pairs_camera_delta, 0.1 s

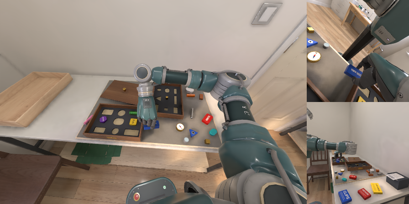R -10 99 471, -1 72 70, 15 69 -71, 15, tips 15 26 124, 15 66 125, 7 45 63, -10 43 56, -22 42 51. Base. Head -14 49. Camera 515, 0 -66 -76

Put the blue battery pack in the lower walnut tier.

position x=-46 y=+1 z=+1 rotation rx=-3.6 ry=+4.3 rz=+4.2 grip=-15 thumb thumb_x=+1 thumb_y=+17 thumb_z=-4 index index_x=+3 index_y=-17 index_z=-5 middle middle_x=+0 middle_y=-1 middle_z=+1 ring ring_x=+0 ring_y=+0 ring_z=+0 little little_x=+0 little_y=+0 little_z=+0 | head pan=+0.1 tilt=+0.0
